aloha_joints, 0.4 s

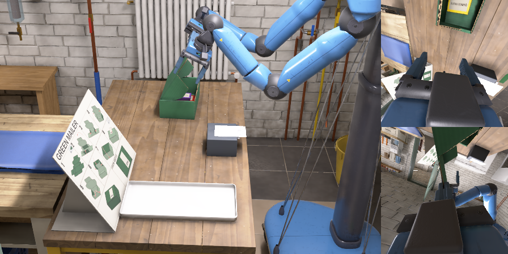R joints 29 31 83 81 -107 78, 601 -262 253, 28 93 -26, -84 10 -53, 2. L joints -23 35 100 -7 -111 -78, 622 9 228, 42 -6 -91, -90 12 -42, 82. Torso joints 721. Base. Camera 643 1732 1008, -2 -86 -51, -100 2 0
[-0.407, 0.614, 1.751, -0.122, -1.938, -1.360, 0.87, 0.503, 0.546, 1.450, 1.413, -1.869, 1.368, 0.02, 0.721, 0.000, 0.000, 0.000]

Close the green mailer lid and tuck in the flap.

[-0.408, 0.613, 1.753, -0.122, -1.940, -1.360, 0.87, 0.528, 0.442, 1.534, 1.448, -1.804, 1.071, 0.00, 0.721, 0.000, 0.000, 0.000]
